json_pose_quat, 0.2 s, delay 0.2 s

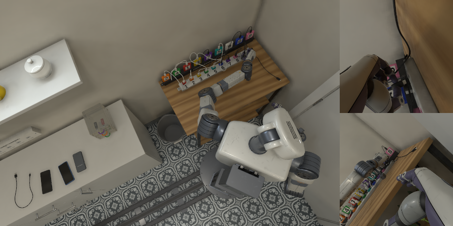R 417 -86 842, -3 100 2, 100 3 1, 96, tips 15 -12 123, 21 106 124, 4 106 125, -13 107 122, -28 104 102. L 768 228 870, 59 70 -40, -79 61 -9, 2, tips 18 -34 106, 18 -57 109, 6 -44 65, -10 -43 58, -22 -41 52. Base. Camera -201 157 2256, 23 25 -94, 42 -90 -13
{"right": {"position": [0.417, -0.086, 0.842], "rotation": [0.510, -0.482, -0.507, -0.500], "gripper": 0.096, "thumb": [0.015, -0.012, 0.123], "index": [0.021, 0.106, 0.124], "middle": [0.004, 0.106, 0.125], "ring": [-0.013, 0.107, 0.122], "little": [-0.028, 0.104, 0.102]}, "left": {"position": [0.768, 0.228, 0.870], "rotation": [0.506, -0.391, 0.740, 0.209], "gripper": 0.002, "thumb": [0.018, -0.034, 0.106], "index": [0.018, -0.057, 0.109], "middle": [0.006, -0.044, 0.065], "ring": [-0.010, -0.043, 0.058], "little": [-0.022, -0.041, 0.052]}, "base": [0.000, 0.000, 0.000]}

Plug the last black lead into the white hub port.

{"right": {"position": [0.417, -0.086, 0.841]}, "left": {"position": [0.783, 0.218, 0.869], "gripper": 0.000, "thumb": [0.018, -0.038, 0.104], "index": [0.019, -0.051, 0.106], "middle": [0.006, -0.045, 0.064], "little": [-0.021, -0.041, 0.051]}}
